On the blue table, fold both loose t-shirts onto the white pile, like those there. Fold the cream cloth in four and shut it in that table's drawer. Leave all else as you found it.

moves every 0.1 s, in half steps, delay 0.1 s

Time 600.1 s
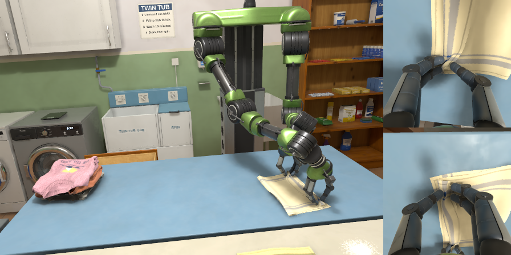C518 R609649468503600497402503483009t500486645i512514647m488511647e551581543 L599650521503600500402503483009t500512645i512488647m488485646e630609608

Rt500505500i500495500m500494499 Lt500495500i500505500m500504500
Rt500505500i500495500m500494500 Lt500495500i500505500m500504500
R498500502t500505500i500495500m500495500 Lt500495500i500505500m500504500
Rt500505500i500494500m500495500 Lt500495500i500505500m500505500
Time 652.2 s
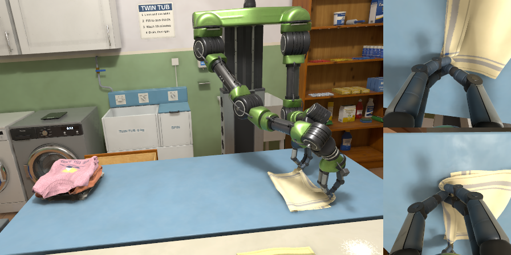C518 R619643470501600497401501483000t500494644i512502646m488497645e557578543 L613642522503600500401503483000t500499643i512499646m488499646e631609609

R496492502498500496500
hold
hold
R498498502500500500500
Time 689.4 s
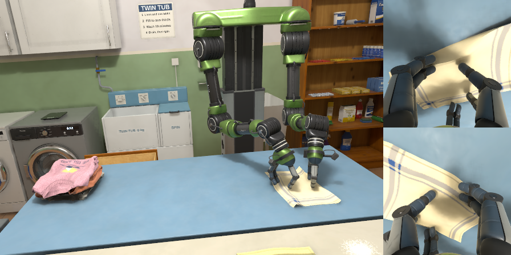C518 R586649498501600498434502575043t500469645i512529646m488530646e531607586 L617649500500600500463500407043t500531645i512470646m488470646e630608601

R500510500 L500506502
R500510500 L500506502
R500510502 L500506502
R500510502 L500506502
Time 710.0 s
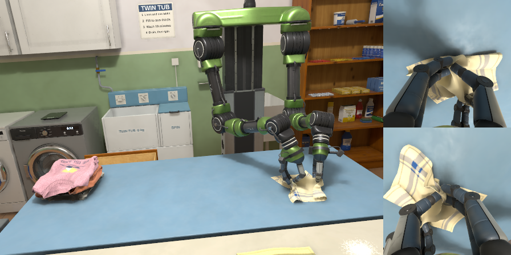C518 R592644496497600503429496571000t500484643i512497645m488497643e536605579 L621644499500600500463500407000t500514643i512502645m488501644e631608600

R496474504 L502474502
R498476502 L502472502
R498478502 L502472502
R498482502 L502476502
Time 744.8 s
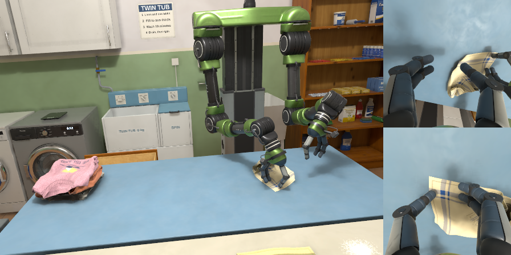C518 R578649503498600502437497577042t500470645i512529646m488529646e528608591 L622627516490600500413492451051t500534645i512467646m488467646e632608603

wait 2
R500500502
R498504502
R498506502
R498508502
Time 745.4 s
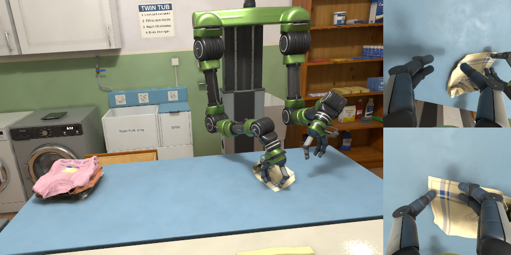C518 R578650503498600502437497577042t500470645i512529646m488529646e527608591 L622627516490600500413492451051t500534645i512467646m488467646e632608603

R500510502
R500510502
R500512504
R498510504t500499501
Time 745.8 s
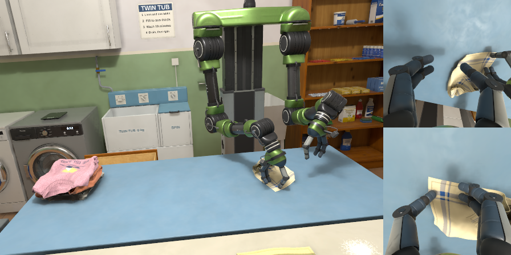C518 R578651503498600501437498577041t500471645i512529646m488529646e527608591 L622627516490600500413492451051t500534645i512467646m488467646e632608603

R498508504502500500500
Rt500498501
Rt500498501m500501500
hold
Rt500497501
hold
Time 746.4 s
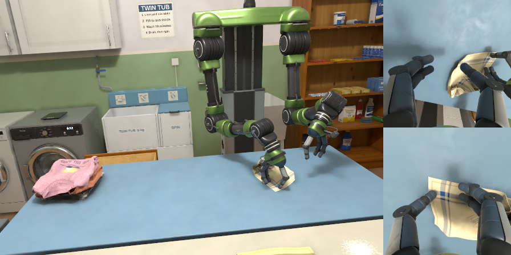C518 R578651503499600501437498577042t500471645i512529646m488530646e527608591 L622627516490600500413492451051t500534645i512467646m488467646e632608603

hold
R498506504t500503501i500496500m500496500
hold
Rt500504500i500496500m500495500
Rt500505500i500496500m500495500
R497508506t500505500i500496500m500496500
Ri500496500m500496500
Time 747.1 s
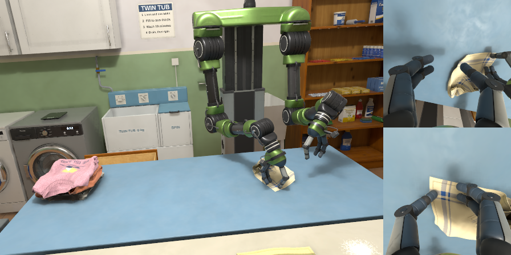C518 R578650503499600501437498577033t500474645i512524646m488524646e527608591 L622627516490600500413492451051t500534645i512467646m488467646e632608603

Rt500504500i500496500m500496500
Rt500504500i500496500m500496500
Ri500496500m500496500
Rt500504500i500496500m500496500
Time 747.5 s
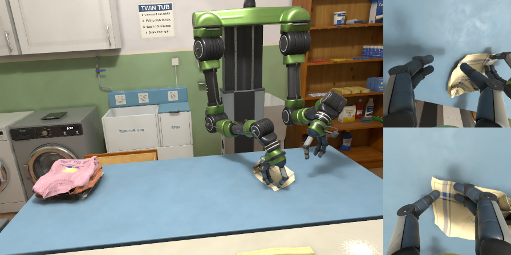C518 R578651503499600501437498577023t500479645i512519646m488519646e527608591 L622627516490600500413492451051t500534645i512467646m488467646e632608603

Ri500496500m500496500
Rt500503500i500496500m500496500
Rt500503501i500496500m500496500
R498506504t500503501i500496500m500496500
Rt500503501i500496500m500495500
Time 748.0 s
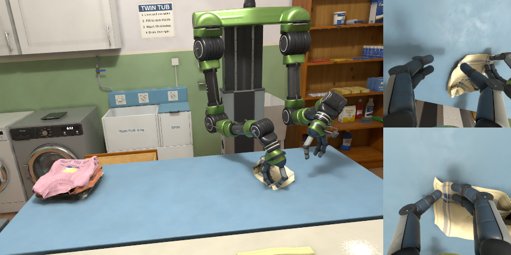C518 R578651503499600501437498577015t500482645i512515646m488515646e527608591 L622627516490600500413492451051t500534645i512467646m488467646e632608603

Rt500504500i500496500m500495500
Rt500504500i500496500m500495500
Rt500504500i500496500m500495500
Ri500495500m500495500
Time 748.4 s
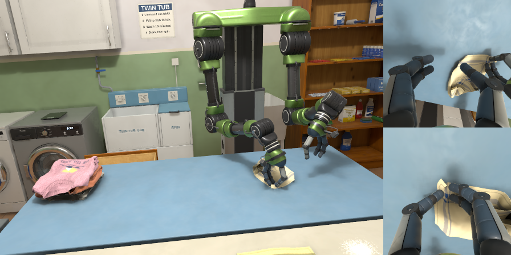C518 R578651503499600501437498577007t500486645i512510646m488510647e527608591 L622627516490600500413492451051t500534645i512467646m488467646e632608603

Rt500498501i500495500m500495500
Ri500495500m500495500
Ri500495500m500495500
Ri500495500m500495500
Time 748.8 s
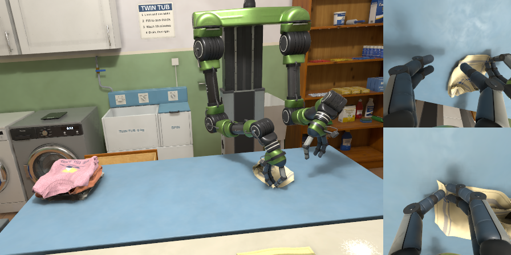C518 R578650503498600502437498577001t500486645i512505647m488504647e527608591 L622627516490600500413492451051t500534645i512467646m488467646e632608603

Rt500499501i500497500m500497500
Rt500510496i500492496m500492496
R500506502t500521491i500485492m500485492
Rt500527485i500479488m500479488
hold
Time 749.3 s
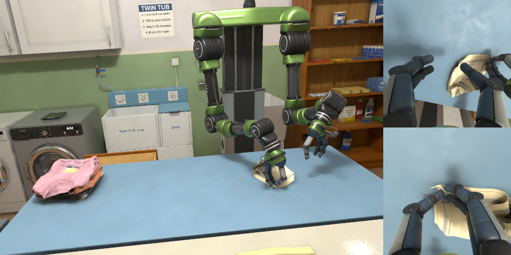C518 R578651503498600502437498577000t500487645i512503646m488503647e527608591 L622627516490600500413492451051t500534645i512467646m488467646e632608603

hold
hold
R498506504
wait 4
R498508504
hold
hold
R498506504
hold
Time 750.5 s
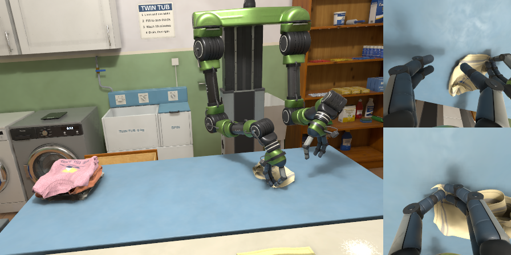C518 R578651503499600502437498577000t500487645i512503646m488503646e527608591 L622627516490600500413492451051t500534645i512467646m488467646e632608603

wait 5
R498508504
hold
hold
R498504504
R498498504
R500490504
R500482502
R500476502
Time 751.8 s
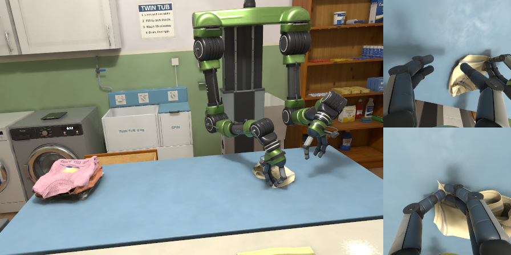C518 R578650503498600502437497577000t500490643i512501646m488502646e527608591 L622627516490600500413492451051t500534645i512467646m488467646e632609603

R500472502t500522488i500482490
R500472502
R500470502
R502472502502500500500
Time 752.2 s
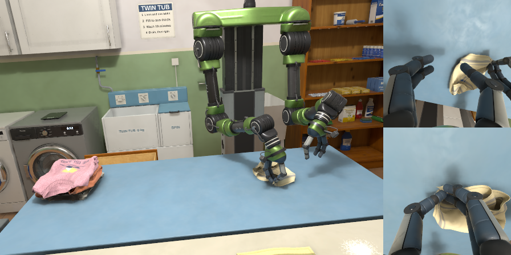C518 R578645504498600502437497577000t500490643i512501646m488502646e528608590 L622627516490600500413492451051t500534645i512467646m488467646e632608603

R502472504
R502472504
R502472504
R502476504
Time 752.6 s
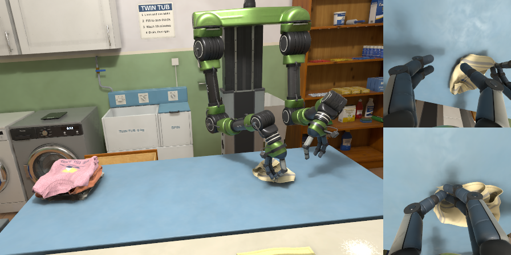C518 R578641504498600503437497577000t500490643i512501646m488502646e528608589 L622627516490600500413492451051t500534645i512467646m488467646e632608603

R502478502
R502484502
R500488502
R500492502
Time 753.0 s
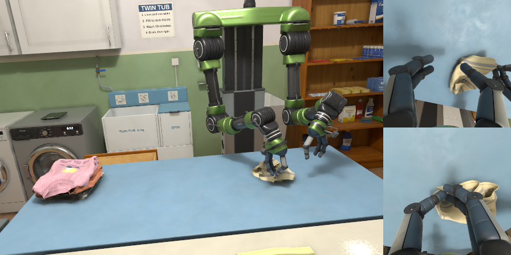C518 R579638504498600503437496577000t500491643i512501646m488502646e529608588 L622627516490600500413492451051t500534645i512467646m488467646e632608603

hold
hold
hold
hold
R500490502498498500500
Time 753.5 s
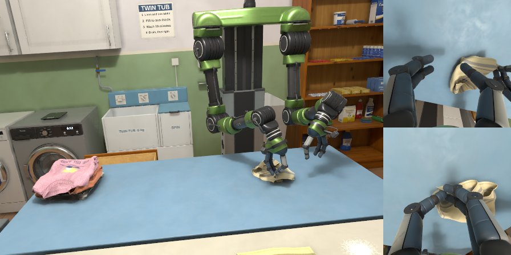C518 R579638504498600503437496577000t500491643i512501646m488502646e529608588 L622627516490600500413492451051t500534645i512467646m488467646e632608603

R500480504
R499464506498496500500
R499452506498494500500
R497446506498492498500
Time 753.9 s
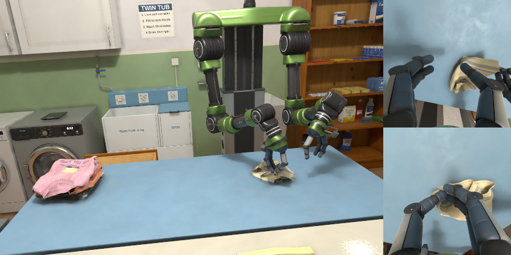C518 R579633504498600502435497576000t500491643i512501646m488502646e529607588 L622627516490600500413492451051t500534645i512467646m488467646e632608603

R497442506498492498500
R497442506498492498500
R498440504
R498440504498494500500
